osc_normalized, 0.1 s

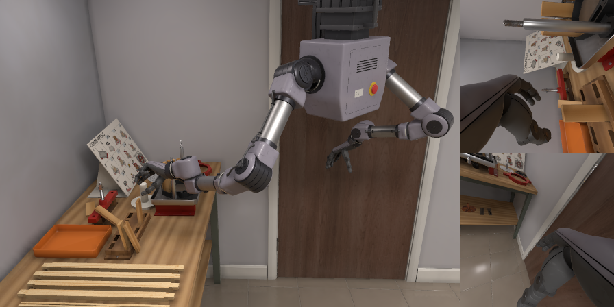R 161 -269 90, -9 14 -99, 100 2 -9, 96, tips 15 -12 123, 26 105 124, 5 106 125, -16 106 122, -40 102 103. L 457 591 185, 35 73 -59, -94 24 -25, 58, tips 15 -10 124, 24 -83 126, 5 -83 126, -11 -40 66, -27 -38 59. Base. Camera -770 1191 815, 71 -61 -36, -66 -75 -3

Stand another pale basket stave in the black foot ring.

[0.000, 0.000, 0.000, 0.000, 0.000, 0.000, -1.00, 0.000, 0.000, 0.000, 0.000, 0.000, 0.000, 0.000, 0.000, 0.000, 0.000, 0.000, 0.000, 0.000, 0.000, 0.000, -0.087, 0.064, -0.046, 0.078, 0.028, -0.032, -0.20, 0.000, 0.000, 0.000, 0.000, 0.000, 0.000, 0.000, 0.000, 0.000, 0.000, 0.000, 0.000, 0.000, 0.000, 0.000, 0.000, 0.000, 0.000]
